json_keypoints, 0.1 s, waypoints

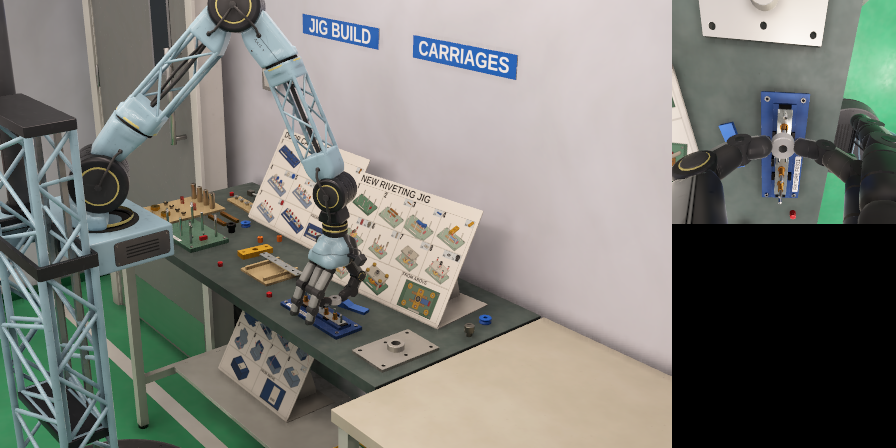R 456 -365 66, -1 -1 -100, -100 3 1, 24, tips 0 -26 157, 30 95 176, 0 21 160, -30 95 176. Base. Camera -752 -1840 1011, 59 72 -36, 77 -64 0
{"arm": {"points": [457.8, -364.3, 185.6, 478.5, -365.9, 65.3, 434.3, -364.6, 65.8], "thumb": [0.0, -26.2, 157.3], "index": [30.3, 95.2, 176.1], "middle": [0.0, 21.3, 159.6], "ring": [-30.3, 95.0, 176.3]}, "base": [0.0, 0.0, 0.000]}

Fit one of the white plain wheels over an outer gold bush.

{"arm": {"points": [457.7, -364.2, 178.3, 470.9, -365.2, 58.1, 440.7, -364.3, 58.6], "thumb": [0.0, -20.9, 155.2], "index": [30.3, 95.4, 176.0], "middle": [0.0, 12.6, 156.3], "ring": [-30.3, 95.7, 175.8]}, "base": [0.1, 0.0, 0.000]}
